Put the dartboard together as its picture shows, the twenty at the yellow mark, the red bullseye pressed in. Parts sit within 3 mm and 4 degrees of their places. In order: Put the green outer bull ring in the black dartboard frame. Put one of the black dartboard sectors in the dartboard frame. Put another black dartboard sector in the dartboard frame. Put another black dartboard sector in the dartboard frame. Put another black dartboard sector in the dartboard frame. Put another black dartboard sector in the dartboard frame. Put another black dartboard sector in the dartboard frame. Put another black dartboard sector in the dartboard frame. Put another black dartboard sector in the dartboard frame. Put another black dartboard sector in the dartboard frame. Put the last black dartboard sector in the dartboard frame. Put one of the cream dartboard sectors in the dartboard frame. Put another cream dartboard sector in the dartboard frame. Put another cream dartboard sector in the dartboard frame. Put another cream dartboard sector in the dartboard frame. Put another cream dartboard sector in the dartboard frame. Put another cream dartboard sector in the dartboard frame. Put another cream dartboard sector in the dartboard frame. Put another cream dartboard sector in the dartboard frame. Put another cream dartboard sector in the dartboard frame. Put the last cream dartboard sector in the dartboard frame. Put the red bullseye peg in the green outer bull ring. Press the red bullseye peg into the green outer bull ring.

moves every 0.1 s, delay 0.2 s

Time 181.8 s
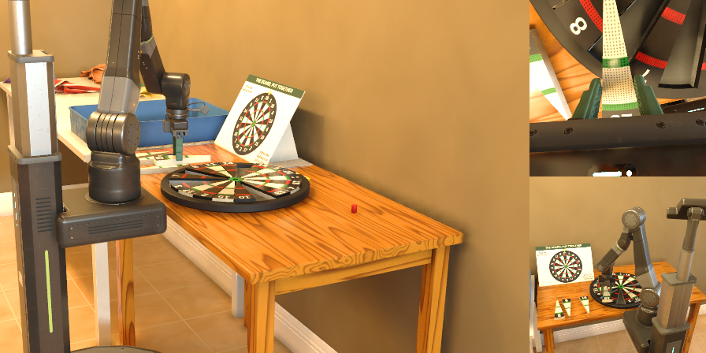C516 R433658834500600501526501403040e403520798

R523507460500505500500
R516513472500504499500
R509516485499502499500
R504511494
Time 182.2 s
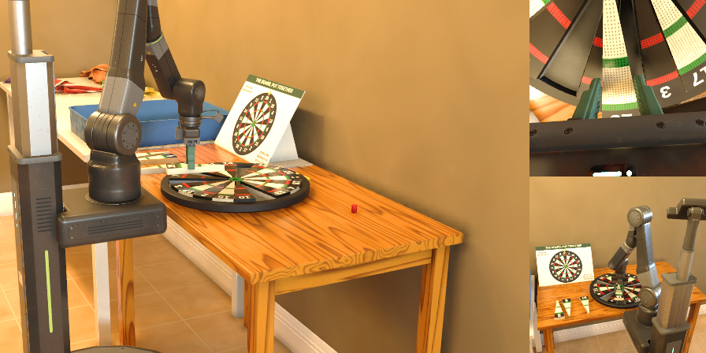C516 R444661816499600501517501402040e409518791

hold
hold
hold
R499503500
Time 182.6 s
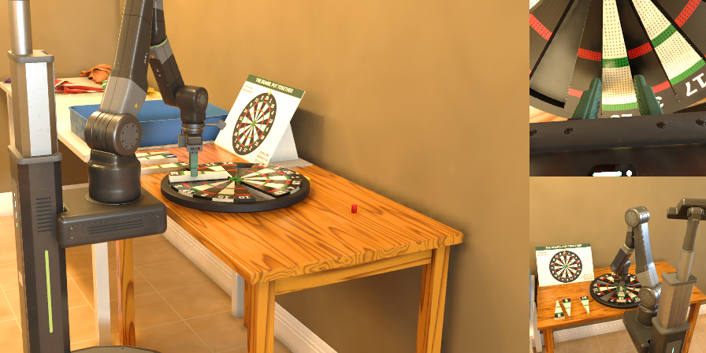C516 R445664814500600500516500401040e414520795

R499507500
R499508500
R499507499
R499506499
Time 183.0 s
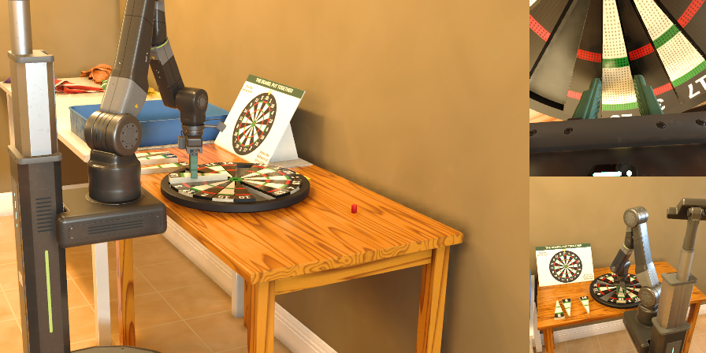C516 R445666814500600500517500401040e415521797

R499505500
hold
R499501500500500500514
hold
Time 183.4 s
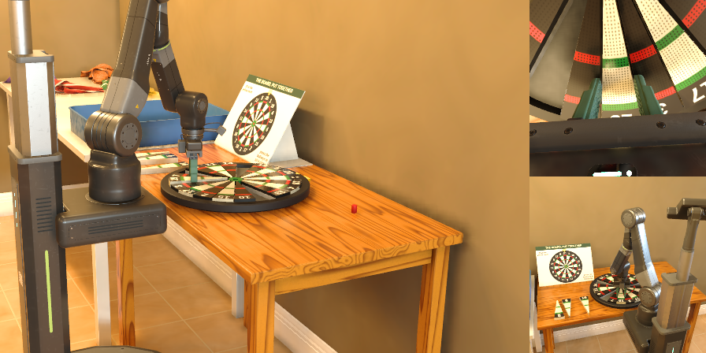C516 R445669814500600500516500401040e417523800

hold
hold
hold
hold
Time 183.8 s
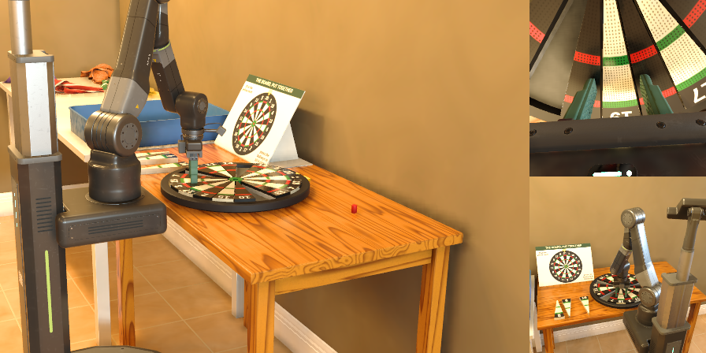C516 R445669814500600500516500401054e417523801

R499492501
R497484505500499500500
R490484517500497500500
R484489531500495500500
R480494541500493500500
